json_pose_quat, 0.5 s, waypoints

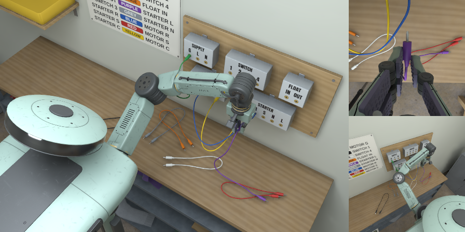R 637 -290 298, 16 0 -99, 1 -100 0, 11. Base. Camera -202 -593 1410, 52 37 -77, 56 -83 -1
{"arm": {"position": [0.637, -0.290, 0.298], "rotation": [0.000, -0.997, -0.004, -0.080], "gripper": 0.011}, "base": [0.000, 0.000, 0.000]}

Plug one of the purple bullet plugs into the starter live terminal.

{"arm": {"position": [0.637, -0.291, 0.297], "rotation": [-0.003, -0.997, -0.004, -0.079], "gripper": 0.000}}
